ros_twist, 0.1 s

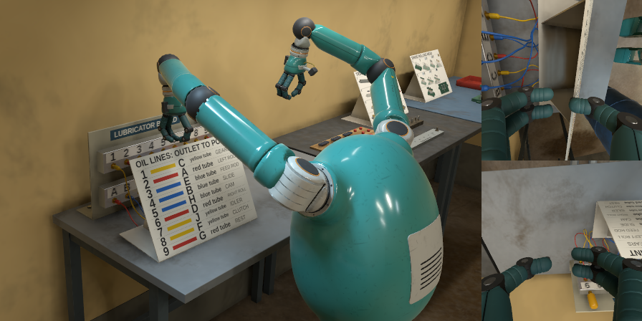R 441 -266 384, 15 0 -99, -1 100 0, 24, tips 0 -21 130, 12 20 131, -12 20 131. L 562 125 278, -19 1 -98, -98 1 19, 18, tips 0 17 127, 12 -18 129, -12 -18 129. Base. Camera -653 1229 861, 61 -70 -36, -74 -67 5

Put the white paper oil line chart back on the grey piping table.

right_twist: {linear: {x: 0.000, y: 0.000, z: 0.000}, angular: {x: 0.00, y: 0.00, z: 0.00}}
right_gripper: {position: 0.023}
right_thumb: {thumb_x: 0.000, thumb_y: 0.000, thumb_z: 0.000}
right_index: {index_x: 0.000, index_y: 0.000, index_z: 0.000}
right_middle: {middle_x: 0.000, middle_y: 0.000, middle_z: 0.000}
left_twist: {linear: {x: 0.032, y: 0.000, z: 0.063}, angular: {x: 0.00, y: 0.00, z: 0.00}}
left_gripper: {position: 0.013}
left_thumb: {thumb_x: 0.000, thumb_y: 0.039, thumb_z: 0.021}
left_index: {index_x: 0.000, index_y: -0.041, index_z: 0.017}
left_middle: {middle_x: 0.000, middle_y: -0.032, middle_z: 0.017}
cmd_vel: {linear: {x: 0.000, y: 0.000}, angular: {z: 0.00}}
